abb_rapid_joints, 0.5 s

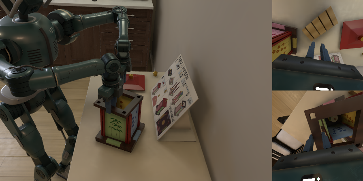R joints 98 18 -91 72 -83 93 -125, 538 -72 243, 0 0 -100, 0 100 0, 27. L joints 102 54 -108 114 -87 80 -114, 414 229 163, 0 0 -100, -13 99 0, 19. Torso joints 414. Base. Camera 981 -742 895, -37 73 -57, 88 48 5
T_ROB_R: MoveAbsJ [98.1,17.7,-91.4,72.4,-83.2,93.3,-125.3], vmax, fine, tool0;
T_ROB_R: g_MoveTo 27.3;
T_ROB_L: MoveAbsJ [102.2,54.4,-108.3,114.4,-87.1,79.5,-113.9], vmax, fine, tool0;
T_ROB_L: g_MoveTo 19.3;
Set_torso [414.0];
Set_base [0.0,0.0,0.0];

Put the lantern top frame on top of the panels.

T_ROB_R: MoveAbsJ [97.1,11.4,-91.2,68.6,-83.8,92.6,-130.4], vmax, fine, tool0;
T_ROB_R: g_MoveTo 0.4;
T_ROB_L: MoveAbsJ [102.2,54.5,-108.3,114.5,-87.1,79.5,-113.9], vmax, fine, tool0;
Set_base [-0.1,0.0,0.0];
